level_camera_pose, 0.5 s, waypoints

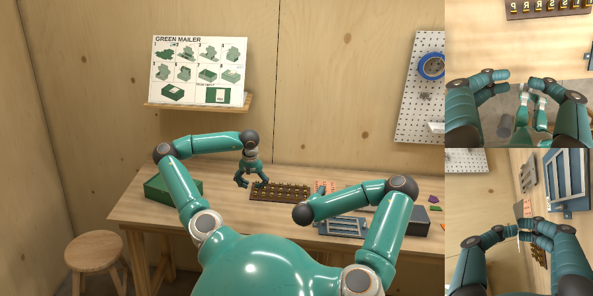R 354 878 1220, 47 34 81, -17 94 -29, 0, tips 0 -9 129, 12 6 131, -12 5 130. L 99 876 1308, 6 98 18, 95 -1 -30, 26, tips 0 22 130, 12 -21 131, -12 -21 131. Base. Camera 1863, -1 47 88, 100 2 0
R588719555547534581483594471000t500500500i500500500m500500500 L525719577506598518595499470026t500500500i500500500m500500500 B500500500

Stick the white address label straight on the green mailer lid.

R588719555548534581483594471000t500501500i500497497m500499499 L525719577506598518595499470025 B492546500
